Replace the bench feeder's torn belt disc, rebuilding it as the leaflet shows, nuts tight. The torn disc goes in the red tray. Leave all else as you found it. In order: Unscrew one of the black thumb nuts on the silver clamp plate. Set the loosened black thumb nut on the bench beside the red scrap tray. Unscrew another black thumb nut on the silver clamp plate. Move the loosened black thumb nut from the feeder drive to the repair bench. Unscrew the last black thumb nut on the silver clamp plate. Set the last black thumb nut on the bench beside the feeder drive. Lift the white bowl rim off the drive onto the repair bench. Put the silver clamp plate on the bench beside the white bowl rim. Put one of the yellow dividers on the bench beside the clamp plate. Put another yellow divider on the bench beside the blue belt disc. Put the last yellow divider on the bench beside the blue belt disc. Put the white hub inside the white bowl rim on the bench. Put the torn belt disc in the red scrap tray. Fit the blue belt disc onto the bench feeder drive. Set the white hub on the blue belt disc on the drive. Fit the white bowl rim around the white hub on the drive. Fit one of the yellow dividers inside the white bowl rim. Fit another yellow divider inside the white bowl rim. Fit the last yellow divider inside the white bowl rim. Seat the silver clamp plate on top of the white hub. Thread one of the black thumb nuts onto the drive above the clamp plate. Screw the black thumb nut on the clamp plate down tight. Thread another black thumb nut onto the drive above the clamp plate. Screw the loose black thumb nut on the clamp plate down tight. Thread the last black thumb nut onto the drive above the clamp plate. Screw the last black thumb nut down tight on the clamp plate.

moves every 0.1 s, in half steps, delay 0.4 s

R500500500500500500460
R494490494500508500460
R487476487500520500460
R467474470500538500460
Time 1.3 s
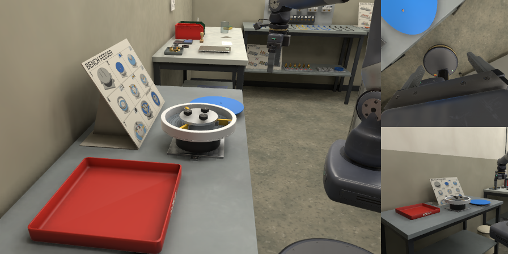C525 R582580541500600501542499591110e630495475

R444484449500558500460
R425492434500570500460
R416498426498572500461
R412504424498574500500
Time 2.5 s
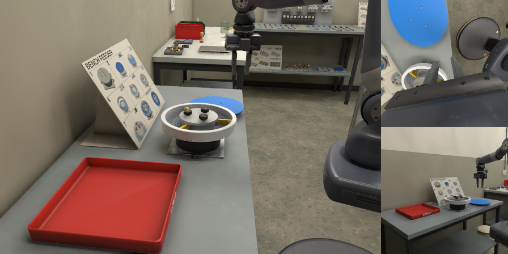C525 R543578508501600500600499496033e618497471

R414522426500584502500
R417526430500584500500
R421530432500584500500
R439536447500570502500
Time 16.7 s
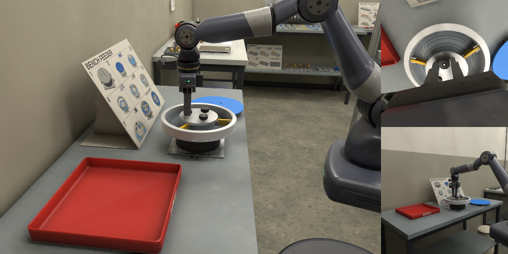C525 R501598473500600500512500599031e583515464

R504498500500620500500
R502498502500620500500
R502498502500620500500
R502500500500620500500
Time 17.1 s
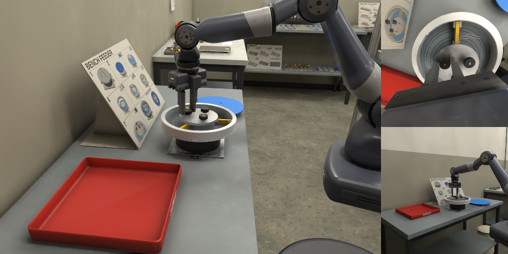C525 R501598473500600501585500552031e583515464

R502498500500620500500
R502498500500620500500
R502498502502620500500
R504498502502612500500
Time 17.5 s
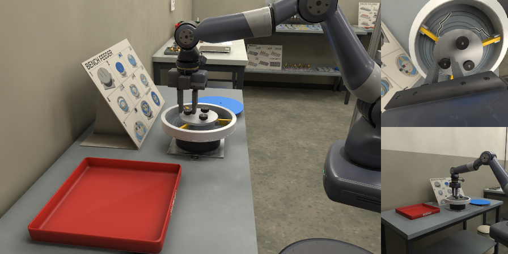C525 R501598473500600501594500466031e583516464

R502498500500570500500
R502498500500524500500
hold
hold
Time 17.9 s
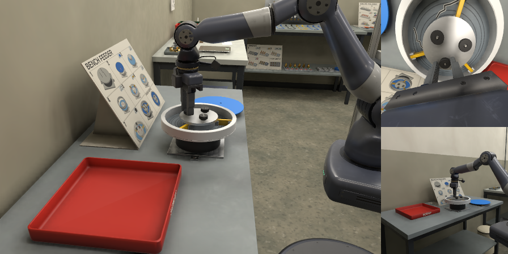C525 R501598473501600501532501405031e582516464

hold
hold
R502498500500450502469
R502498500498400502500
R504498500498380500500
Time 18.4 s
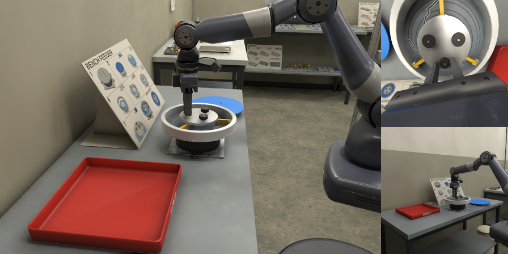C525 R501598473501600501512501401031e582516464

R504498504500380500500
R502498504500380500500
R502498504500380500500
R502498504500380500500
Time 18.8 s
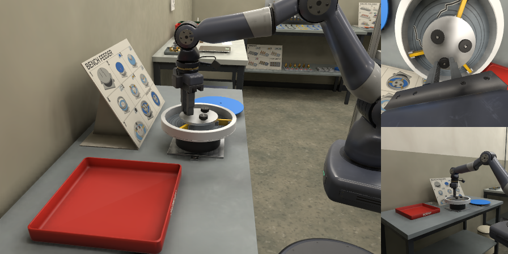C525 R501598473500600500556500417025e583516464

R502498504500378500500
R502498504500378500500
R500498504500380500500
R500498504500380500500
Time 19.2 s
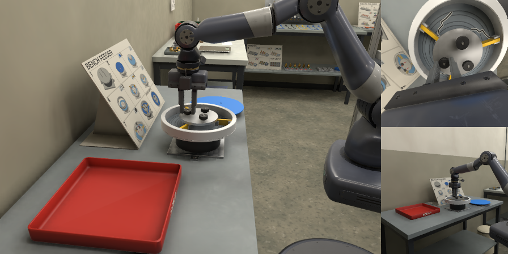C525 R501598473500600501600500491025e583515464

R500498504500378500500
R500498504500380500500
R498498504498380500500
R498498502498380500500
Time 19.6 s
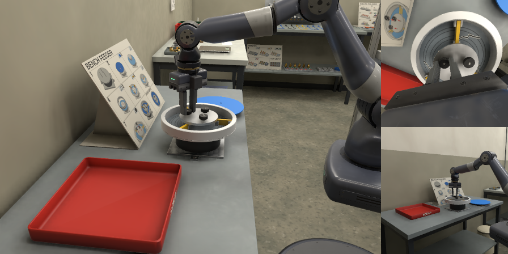C525 R501598473500600501569500572025e583515464

R498498502498380500500
R498498502498380502500
R500498502498380502500
R500498500498380500500
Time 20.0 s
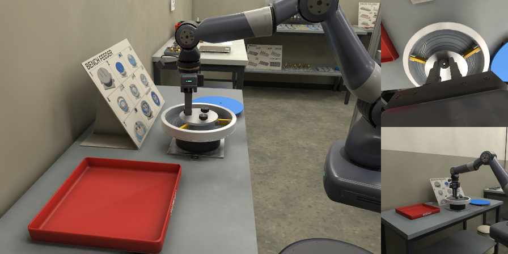C525 R502598473501600500485500599025e583515464

R500498500498380500500
R500498500498380500500
R500500500498380500500
R502500500498378500500
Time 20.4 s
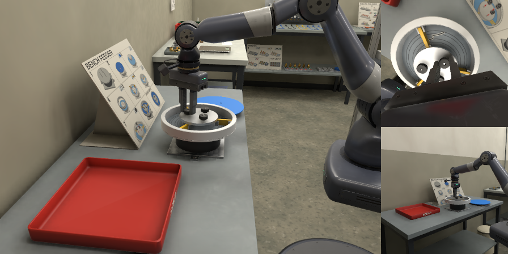C525 R501598473501600501414500551025e583515464

R502500500498380500500
R502500500498380500500
R502500500500388500500
R502500500500430500500
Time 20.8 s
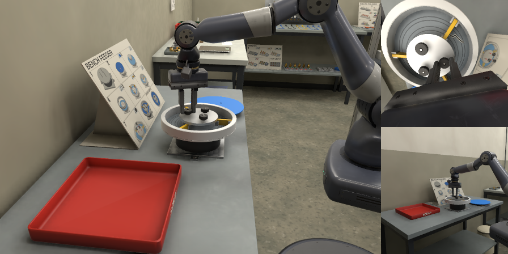C525 R501598473500600501407501464025e583516464

R504500502498474500500
hold
hold
R504500502500550500515
